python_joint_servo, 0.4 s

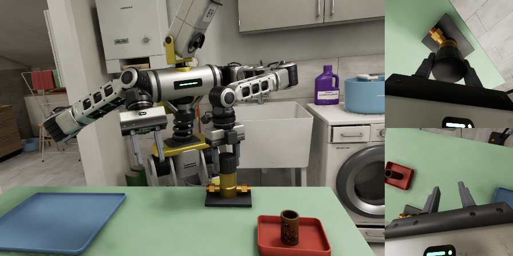R joints 65 55 -49 117 -123 96 53, 499 -256 221, 55 -4 -84, -8 -100 0, 40. L joints 92 12 -96 92 -89 85 -98, 416 -13 117, 0 0 -100, -4 100 0, 58. Torso joints 431. Base. Camera 1081 -359 443, -91 34 -26, 37 92 -9
right.servo_j([1.138, 0.954, -0.856, 2.042, -2.139, 1.668, 0.929])
right.gripper.move(0.040)
left.servo_j([1.603, 0.212, -1.670, 1.608, -1.546, 1.478, -1.708])
left.gripper.move(0.058)
torso.move(0.431)
base.move(0.000, 0.000, 0.000)

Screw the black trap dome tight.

left.servo_j([1.588, 0.215, -1.653, 1.603, -1.550, 1.488, -2.631])
left.gripper.move(0.049)
